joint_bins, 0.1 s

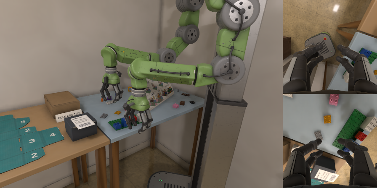R joints -28 -3 35 69 136 126 -3, 448 1 124, 0 0 -100, -97 23 0, 41, tips 18 -29 147, 18 29 147, -18 29 147, -18 -29 147. L joints 0 -50 37 105 144 112 -60, 254 197 87, 0 0 -100, 91 -41 0, 36, tips 19 26 147, 18 -26 146, -18 -26 146, -18 26 147. Torso joints 839. Base. Camera 119 820 467, 18 -92 -34, -98 -21 3

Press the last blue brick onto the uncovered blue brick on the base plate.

137 126 128 129 129 126 122 84 128 128 128 128 128 128 128 128 128 128 128 128 128 128 128 128 128 128 128 73 128 128 128 128 128 128 128 128 128 128 128 128 128 128 128 128
